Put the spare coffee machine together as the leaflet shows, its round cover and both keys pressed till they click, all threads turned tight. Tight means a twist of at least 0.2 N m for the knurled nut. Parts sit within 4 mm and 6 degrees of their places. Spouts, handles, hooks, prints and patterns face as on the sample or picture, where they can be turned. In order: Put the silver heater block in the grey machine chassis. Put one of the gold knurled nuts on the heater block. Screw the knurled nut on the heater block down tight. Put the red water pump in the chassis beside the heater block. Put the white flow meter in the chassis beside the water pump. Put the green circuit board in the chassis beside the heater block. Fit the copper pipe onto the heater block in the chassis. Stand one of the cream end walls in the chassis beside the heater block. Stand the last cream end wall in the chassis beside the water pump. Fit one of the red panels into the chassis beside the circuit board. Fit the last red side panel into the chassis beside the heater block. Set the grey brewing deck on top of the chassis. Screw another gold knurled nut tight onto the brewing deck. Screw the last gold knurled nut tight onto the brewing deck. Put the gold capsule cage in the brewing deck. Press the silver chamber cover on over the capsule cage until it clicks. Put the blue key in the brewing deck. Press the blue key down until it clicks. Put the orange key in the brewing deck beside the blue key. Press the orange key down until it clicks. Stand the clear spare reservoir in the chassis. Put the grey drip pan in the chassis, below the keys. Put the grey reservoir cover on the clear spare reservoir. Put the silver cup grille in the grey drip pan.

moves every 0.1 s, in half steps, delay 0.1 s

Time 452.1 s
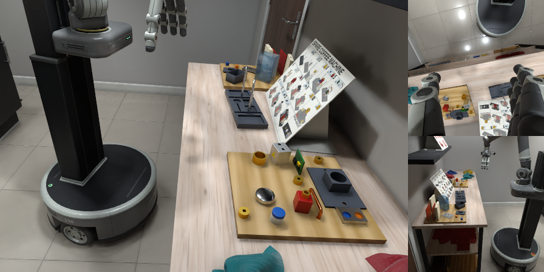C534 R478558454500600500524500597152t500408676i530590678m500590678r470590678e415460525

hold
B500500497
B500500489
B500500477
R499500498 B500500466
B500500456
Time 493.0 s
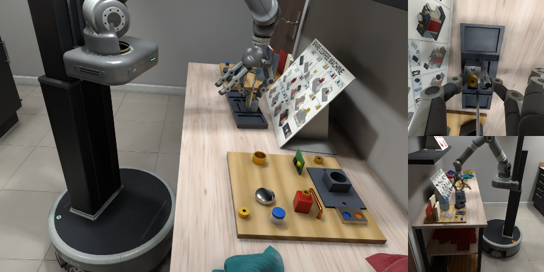C534 R557614496500600500400500491030t500470677i530620661m500523678r470624657e484479516

R526500530t500503499
R502500551t500501499
R477500541m500495499
R463500509m500492499
R473500468m500497500
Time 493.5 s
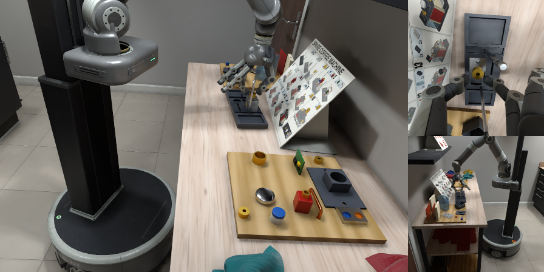C534 R557615503500600499400500491028t500474676i530620661m500525678r470624657e485481519

R497498447m500499500
R522502458
R536500490t500506499m500501500
R526500530t500503500
R503500553t500501500e492500515
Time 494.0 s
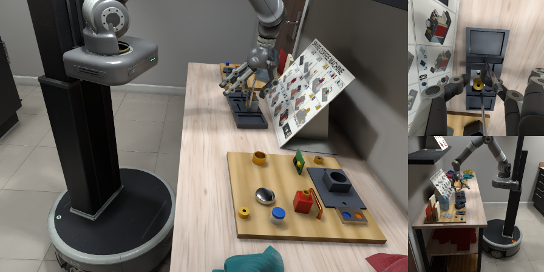C534 R561614496500600500400500491029t500474676i530620661m500526679r470624657e487482516

R477498541m500495499e480486507
R463500509m500493498e475480498
R473500468m500497499
R497500447m500499500
R522502458
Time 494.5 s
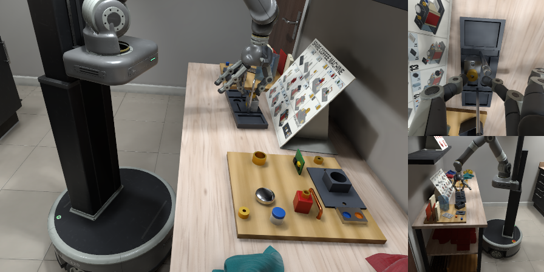C534 R556614499501600500400501490031t500469677i530620661m500523678r470624657e483479517

R536500490t500506499
R526498530t500503499
R503500553t500501500
R477500541
R463500509m500493498
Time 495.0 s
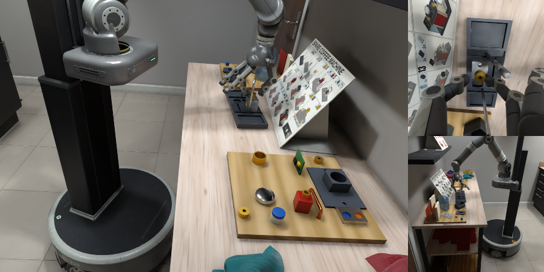C534 R560614502500600500400500491030t500474676i530620661m500527679r470624657e487482518

R471498470
R495498449m500499500
R522502458
R536502490t500506498m500501500
R527500532t500503499
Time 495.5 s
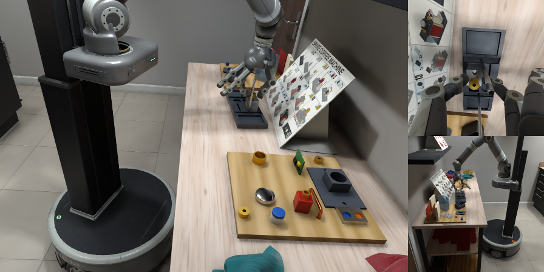C534 R559614495500600500400500491028t500472676i530620661m500523678r470624657e486480515

R503500553
R477498541m500495499
R461500507m500492498
R473500468i500505496m500497500
R497498447m500499500
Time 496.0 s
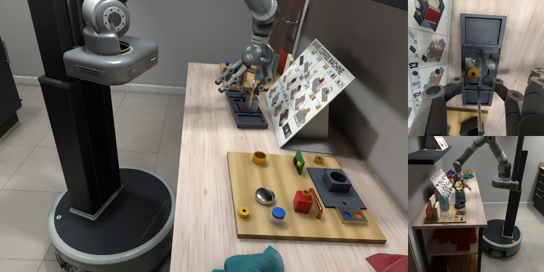C534 R555614502500600500400500491028t500472676i530620661m500524678r470624657e484480518

R522502458
R536502490t500506499i500504496
R527500532t500503499
R503500553t500501500
R477498541i500504496
